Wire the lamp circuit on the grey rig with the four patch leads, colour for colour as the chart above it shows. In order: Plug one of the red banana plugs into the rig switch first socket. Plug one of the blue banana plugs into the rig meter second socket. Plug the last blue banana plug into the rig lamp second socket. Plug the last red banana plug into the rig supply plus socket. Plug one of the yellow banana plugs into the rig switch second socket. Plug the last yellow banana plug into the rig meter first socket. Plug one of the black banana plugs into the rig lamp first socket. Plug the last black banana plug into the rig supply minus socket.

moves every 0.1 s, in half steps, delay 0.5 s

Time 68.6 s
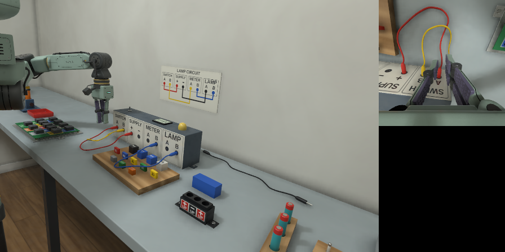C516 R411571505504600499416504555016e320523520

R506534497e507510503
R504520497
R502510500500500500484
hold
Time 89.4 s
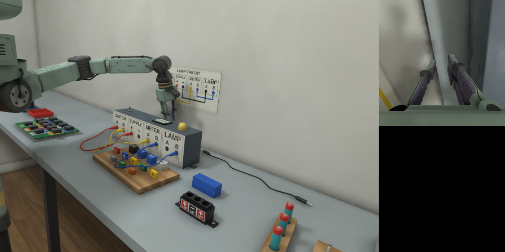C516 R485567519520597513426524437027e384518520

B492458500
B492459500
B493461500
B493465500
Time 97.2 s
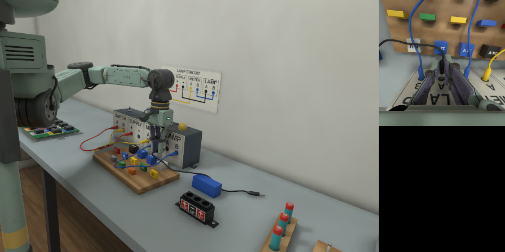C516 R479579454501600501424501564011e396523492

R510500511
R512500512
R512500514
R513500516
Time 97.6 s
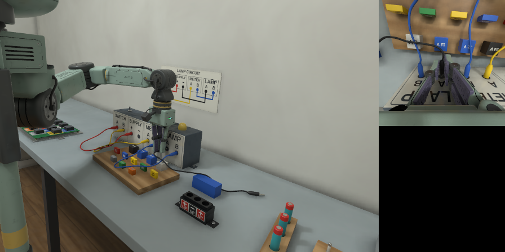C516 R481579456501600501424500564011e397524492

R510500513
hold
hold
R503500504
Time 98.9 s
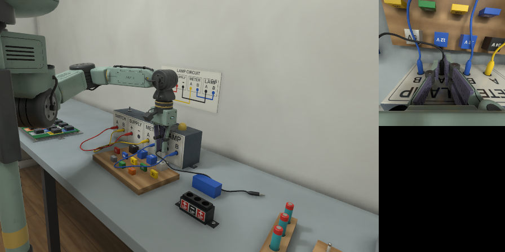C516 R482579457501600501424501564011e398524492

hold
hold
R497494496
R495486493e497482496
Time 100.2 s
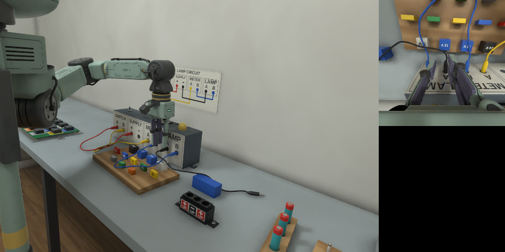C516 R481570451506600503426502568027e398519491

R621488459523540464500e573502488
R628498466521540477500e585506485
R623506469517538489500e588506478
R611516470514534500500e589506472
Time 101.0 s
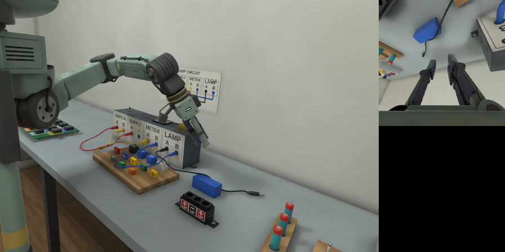C516 R518558427555583512473504596027e421514487

R556556473507520509500
R543554479506514509500e545516475
R532546487503510508500
R517532495501506508500
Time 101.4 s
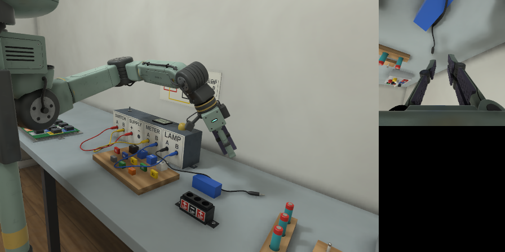C516 R538563420554584507495495600027e439515480

R510524498
R504512501501500504500
hold
hold
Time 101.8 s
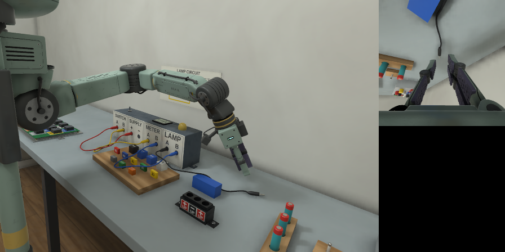C516 R549574415549587504509490599027e451520474

hold
hold
R504506499499500508500
R508512501499500516500
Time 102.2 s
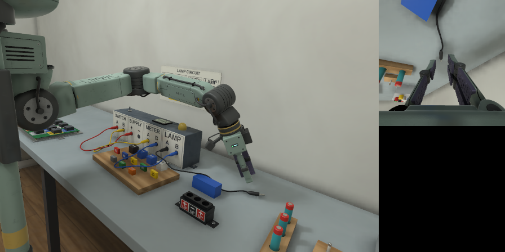C516 R551578414546589504511490599027e454522472

R514524502497500533500
R519530503495500545500
R520536501496500551500
R518536499497500547500
R512536500497500535500
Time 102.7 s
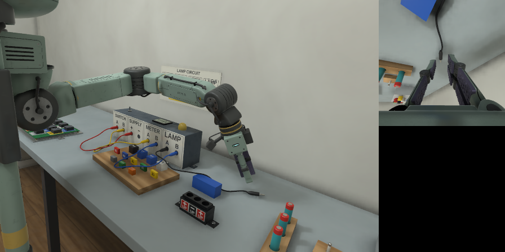C516 R551578415543590503511491599027e455522471

R508532501499500518500
R504524501
R502514500500500502473e505500493
R500508502
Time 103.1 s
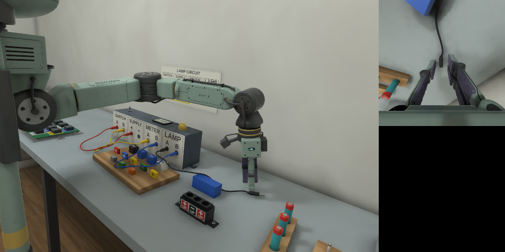C516 R555585415513599501513498599027e466525462

hold
R500502500
hold
hold
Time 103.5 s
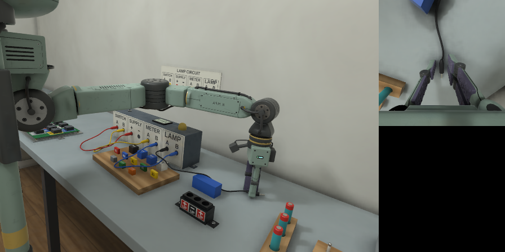C516 R556591415500600500514500599027e474530453

R500492500
R500482500500498498500
R498460502501498494500
R495440507502496488500
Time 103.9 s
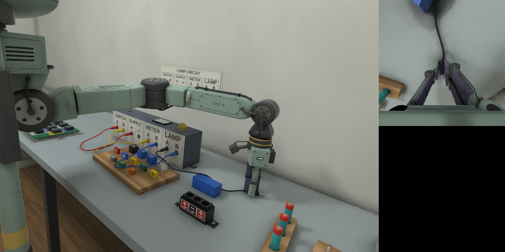C516 R556591415500600500513500599011e474529452

R490416512503494477500e460450541
R484398515503492467500e444440553
R479378520503490457500e423434565
R475372522502490451500e413438564
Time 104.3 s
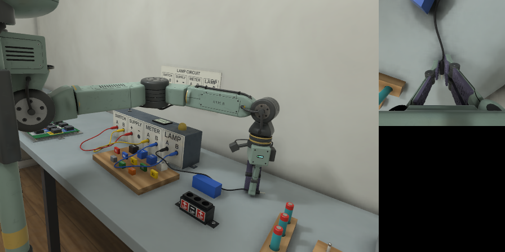C516 R556589415501600500513500599010e473528453

R474368526502488447500e406440559
R472370527502488449500e412454548
R470376527504492459500e430482541
R463382532505494467500e437488534
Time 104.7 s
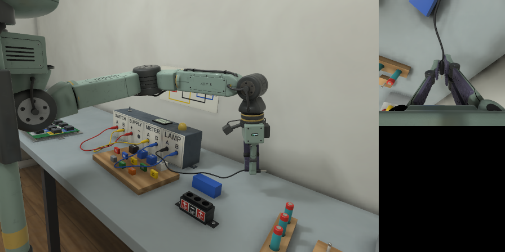C516 R554571417520598502508496600010e466519460

R448402541511498480500
R433426549517504491500
R416450560523512503500e434510533
R402468570528518512500
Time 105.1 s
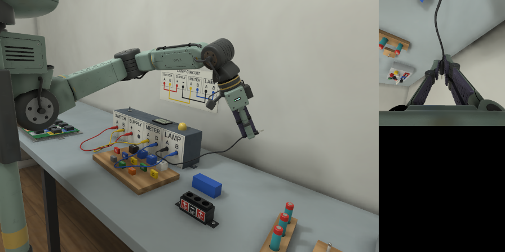C516 R548544422553585507498493600010e448508472

R394486575533522517500
R389490576535524519500
R383492579538526520500e394502521
R385492581536524523500e395502513
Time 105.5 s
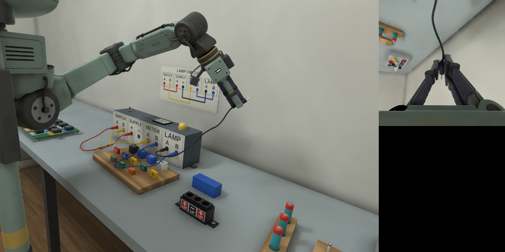C516 R536525431564576514497484599010e434504479

R387492579537524527500e387492504
R383494579535524529500e388498497
R383496577533522529500e392506495
R385502577531520528500e399522492
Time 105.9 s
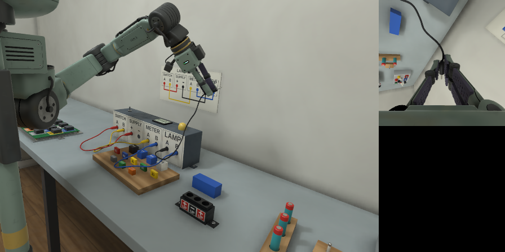C516 R514521446559577522515463592010e416507486

R390516570524514527500e389508477
R390530562516506526500e386504467
R387548556508498523500e387512461
R392562547501490520500e401530465
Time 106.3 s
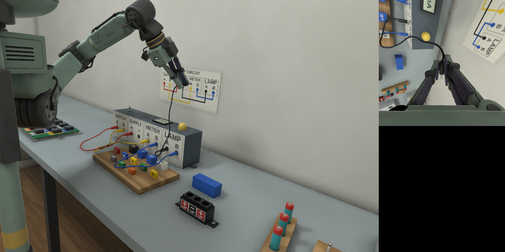C516 R491519462551580533537445575010e393506487

R394576545497484519500e395520450
R393580541497482517500e398518441
R395578539496482513500e408532442
R395578539498480512500
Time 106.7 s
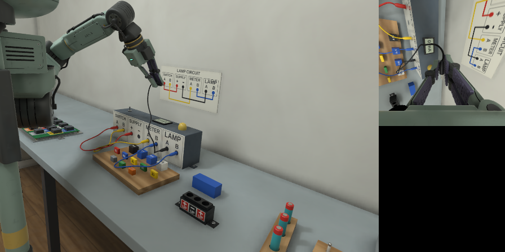C516 R468523476540581542552442563010e370509483

R397580539500480510500
R402578534501478506500
R425570522498470498500e448550450
R451562512491458491500e469530468
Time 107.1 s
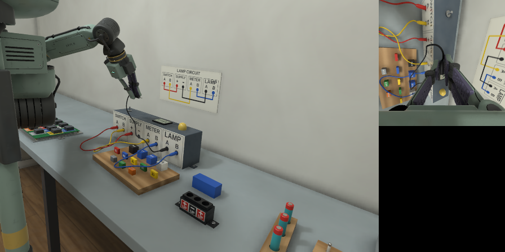C516 R446538485526586544551449569010e348514473

R487550494481446481500
R519542477472434474500
R545532463463424471500
R564526454457416470500e558490562
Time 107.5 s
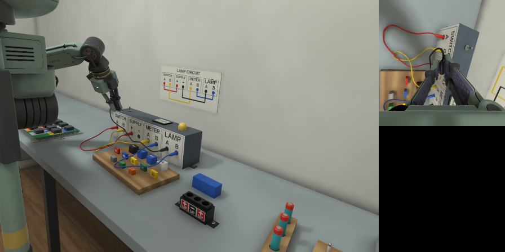C516 R425554493515587547542452577010e332527462

R571526450457412472500e562486559
R566528455461416482500
R559536466466426489500
R551540478473440496500
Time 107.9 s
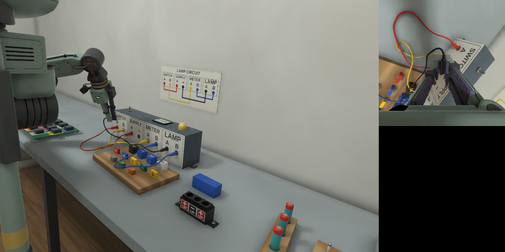C516 R424564490510592538501462592010e330532460

R535540488480460503500
R522536497485478506500
R512526502491490506500
R507518505494498503500
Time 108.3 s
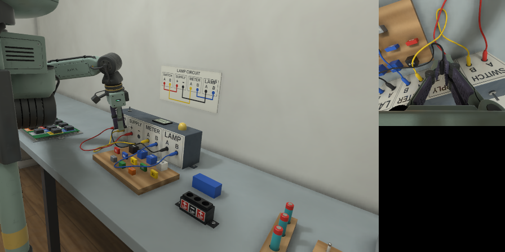C516 R438570481509598516443492582010e342530472

R503508504
hold
R500500500500500500500
hold
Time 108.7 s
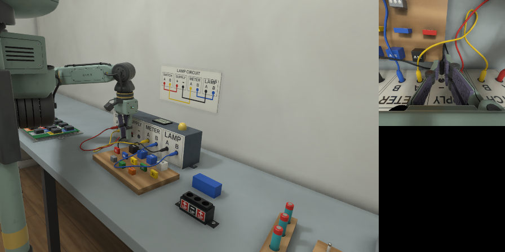C516 R444578479504600504424500565010e352531479

hold
R500500502
R503500504500498500500
R507500507
R507500509500496500500
R507500509
R507498509e509488503
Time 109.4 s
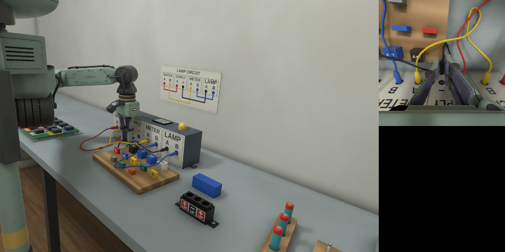C516 R445579480503600503424500565010e354532480

R509500509e511492504
R507500509
R508500511500500500500
R508500511
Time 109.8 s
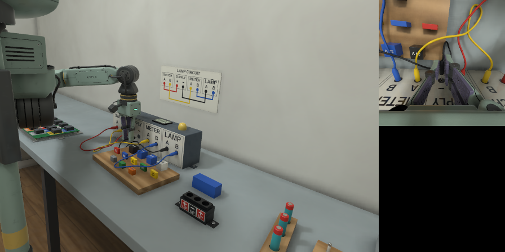C516 R446579481503600503423500564010e355532481

R510500513
R510500511
R510500513
R510500515
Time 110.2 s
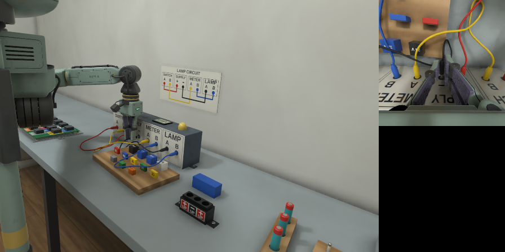C516 R448579483503600503423500564010e356531482

R512502514
R510502511
hold
R508502511
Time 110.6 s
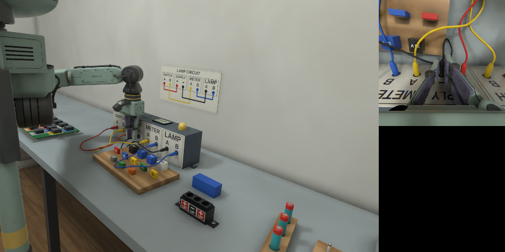C516 R449579484502600502423500564010e358531483

hold
hold
R503502504
R498502498
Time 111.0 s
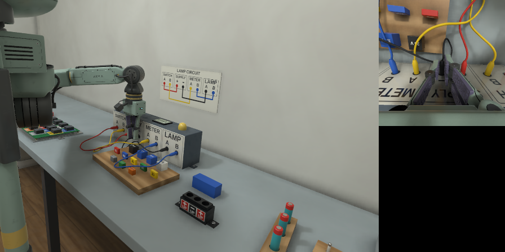C516 R450579485501600502423500564010e359531483

R497502496
hold
hold
R500500500
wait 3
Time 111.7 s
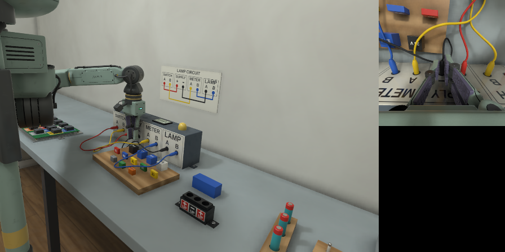C516 R450579485503600503423500564010e358531483

R500500500500500500516
hold
hold
hold
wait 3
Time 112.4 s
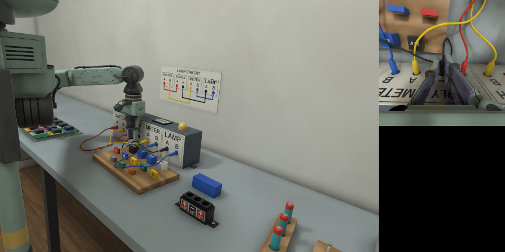C516 R449579485503600503423500564012e358531483

hold
R495494497
R491488491
R488478488
R485468484500500500508
R480452475
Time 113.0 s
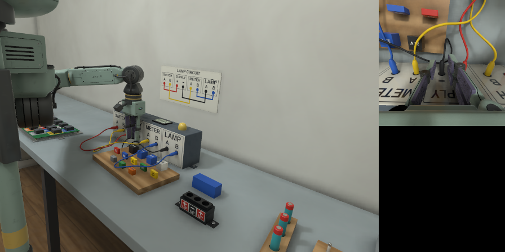C516 R449579485503600503423500564027e358531483

R470440464498500500522e477454479
R461430456498500502500e466420465
R455424448496500503528e458412454
R453422445496500503500e461436456
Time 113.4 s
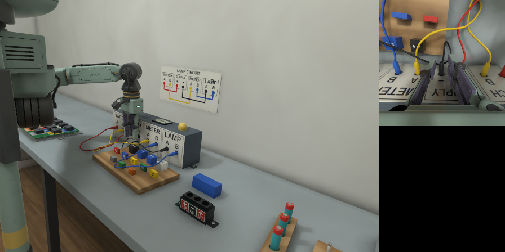C516 R448576483503600503423500564027e357531482

R453424445496500503523e465460461
R460436452496500503500e473470468
R467448461496500503510
R478464473
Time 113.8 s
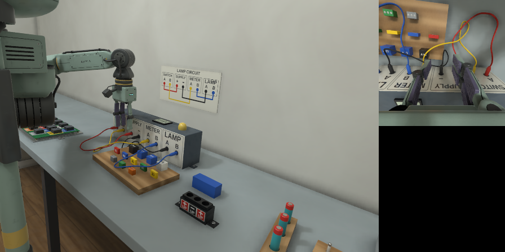C516 R441563475502600503423500564052e352521478

R485478484
R493490493
hold
hold
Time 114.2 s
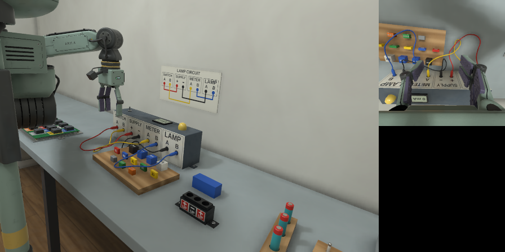C516 R432549465501600501423500563081e344510469

hold
hold
hold
hold
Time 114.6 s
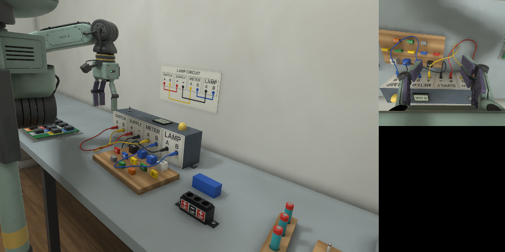C516 R429544462500600501423500564084e342508467

hold
hold
hold
hold
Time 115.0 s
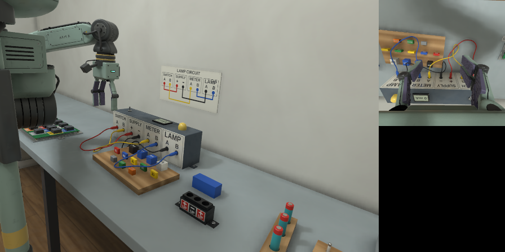C516 R429544462500600500423500564084e342508467

hold
hold
hold
hold
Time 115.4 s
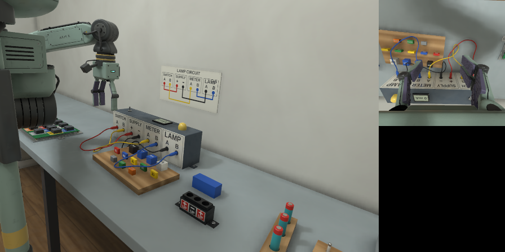C516 R429544462500600500423500564084e342508467

done
